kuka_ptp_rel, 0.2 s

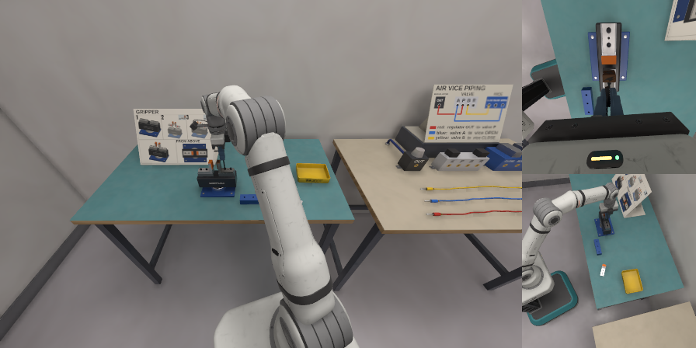R joints -9 36 73 0 71 111, 680 97 190, -1 -1 -100, 98 -21 0, 4. Torso joints 490. Base. Head -17 41. Camera 4 126 669, 72 -21 -66, -29 -96 0

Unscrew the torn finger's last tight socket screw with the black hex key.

PTP_REL {A1 -0.09, A2 0.08, A3 -0.08, A4 -0.18, A5 -0.19, A6 21.45}
GRIP(0.3)
